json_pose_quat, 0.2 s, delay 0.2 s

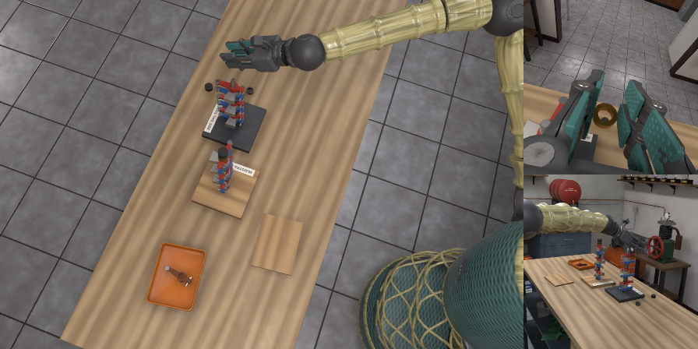R 992 -273 287, 86 -1 -50, -1 -100 0, 27. Camera 689 436 1364, 9 -36 -93, -94 -35 4
{"arm": {"position": [0.992, -0.273, 0.287], "rotation": [0.002, 0.867, -0.005, 0.499], "gripper": 0.027}}

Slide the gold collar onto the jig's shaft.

{"arm": {"position": [0.970, -0.220, 0.304], "rotation": [0.003, 0.867, -0.005, 0.499], "gripper": 0.000}}
